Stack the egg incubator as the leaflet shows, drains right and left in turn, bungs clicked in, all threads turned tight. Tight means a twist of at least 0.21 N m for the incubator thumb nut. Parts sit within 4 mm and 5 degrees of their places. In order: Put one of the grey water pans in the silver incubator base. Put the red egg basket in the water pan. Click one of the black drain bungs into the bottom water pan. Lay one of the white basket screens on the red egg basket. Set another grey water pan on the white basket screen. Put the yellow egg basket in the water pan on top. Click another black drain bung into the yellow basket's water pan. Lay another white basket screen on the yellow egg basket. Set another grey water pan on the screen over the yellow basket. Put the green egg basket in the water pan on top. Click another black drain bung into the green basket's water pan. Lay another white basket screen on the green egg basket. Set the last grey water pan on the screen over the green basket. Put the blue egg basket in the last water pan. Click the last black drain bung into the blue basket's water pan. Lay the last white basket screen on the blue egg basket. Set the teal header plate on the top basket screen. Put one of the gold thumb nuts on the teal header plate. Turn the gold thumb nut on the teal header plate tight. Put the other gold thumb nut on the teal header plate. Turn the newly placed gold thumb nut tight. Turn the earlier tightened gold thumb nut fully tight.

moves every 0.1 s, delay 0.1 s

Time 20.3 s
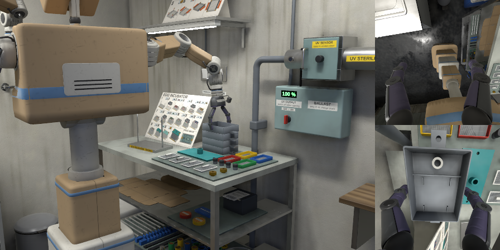C511 R540585689509599489424500435110t500433646i500559647e493485670 L320520628500600501581500558126t500575646i500426647e324442564

Ri500495500
Rt500509501i500490501
Rt500523502i500472500
Rt500536501i500454495
Rt500537500i500448492
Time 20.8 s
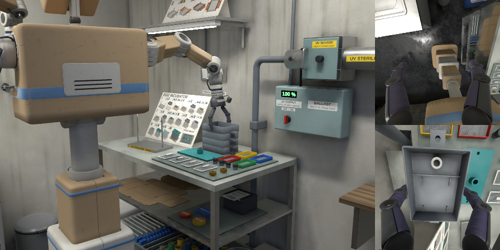C511 R540585689509599489424500435104t500436646i500557646e493485670 L320520628500600501581500558126t500575646i500426647e324442564

R499497498t500537499i500447491
R497487498
R492477498
R477472500500499500500
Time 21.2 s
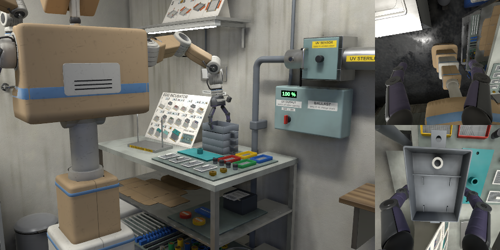C511 R540582690509599489424500435103t500438646i500557646e491482671 L320520628500600501581500558126t500575646i500426647e324442564

R462470502500498500500
R451472504500497500500e449475507
R447476504e449477503
R445480504499497500500e449481500
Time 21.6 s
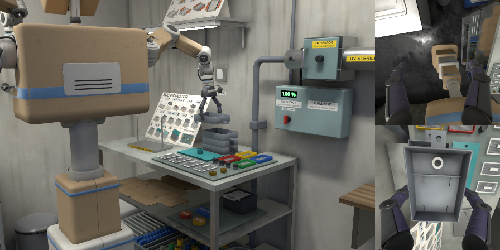C511 R523570692510599490426501433103t500438646i500557646e473470672 L320520628500600501581500558126t500575646i500426647e324442564

R445483504
R445486504499497501500
R443488504500497501500
R443491505500497501500
